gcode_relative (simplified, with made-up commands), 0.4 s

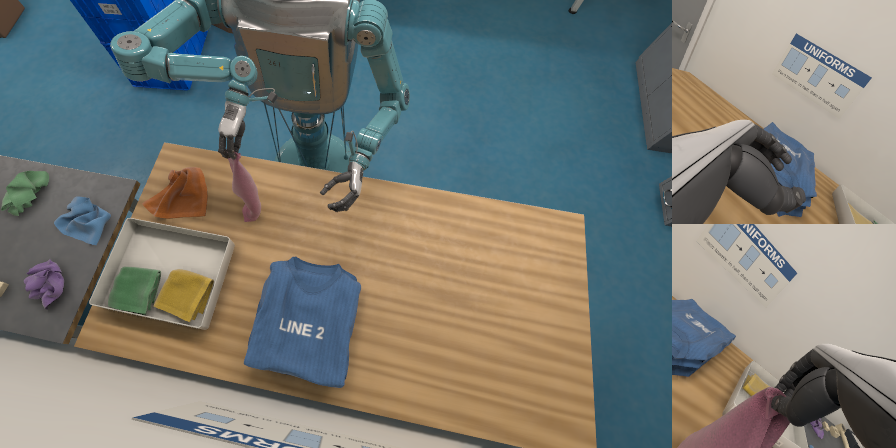R 477 -73 1091, 38 -7 -92, 91 -14 38, 2, tips 15 42 122, 19 59 125, 4 59 125. L 523 211 995, 60 -76 -25, -78 -62 0, 36, tips 15 -22 125, 21 -72 126, 4 -73 125. Base. Camera 980 336 1982, -36 -8 -93, -20 98 -1

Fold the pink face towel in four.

T1 G91 G1 X30.4 Y26.2 Z44.1 A0.0 B-3.0 C-6.9 S0.0
T2 G91 G1 X0.0 Y0.0 Z0.0 A0.0 B0.0 C0.0 S36.0
